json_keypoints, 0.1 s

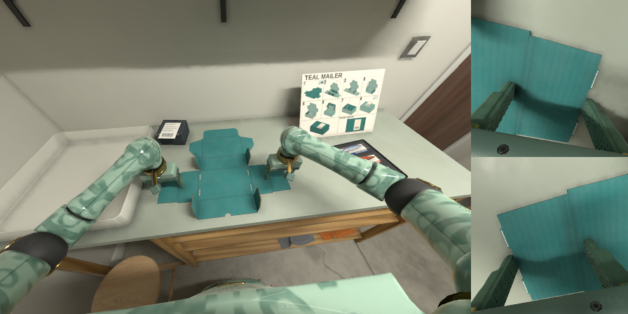R 479 -215 15, 5 4 -100, -1 100 4, 81. L 473 213 14, 5 -3 -100, 0 100 -3, 82. Base. Head -6 49. Camera 132 -8 548, 66 -7 -75, -10 -99 0
{"right": {"points": [472.3, -220.2, 134.3, 479.4, -266.0, 12.6, 478.3, -164.6, 16.6]}, "left": {"points": [467.2, 217.5, 134.0, 473.2, 264.4, 12.5, 473.5, 162.5, 15.9]}, "base": [0.0, 0.0, 0.000], "head": [-0.101, 0.849]}

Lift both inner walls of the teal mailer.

{"right": {"points": [472.4, -217.5, 135.0, 479.6, -261.1, 12.8, 478.4, -161.5, 17.9]}, "left": {"points": [466.9, 215.5, 134.4, 473.0, 259.8, 12.4, 473.1, 159.8, 17.1]}}
